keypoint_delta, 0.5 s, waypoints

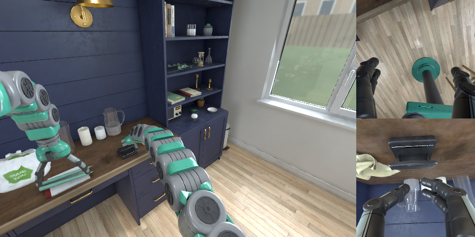R -324 634 889, -51 62 59, -76 0 -65, 19, tips 0 -19 145, 12 17 146, -12 17 146. L -414 466 443, 0 100 0, 95 0 32, 126, tips 0 75 145, 12 -74 147, -12 -74 147. Camera 760, 0 46 89, 100 0 0

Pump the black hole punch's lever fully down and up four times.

R490540520503500503497500497t500500500i500500500m500500500 L500500500500499501500499501
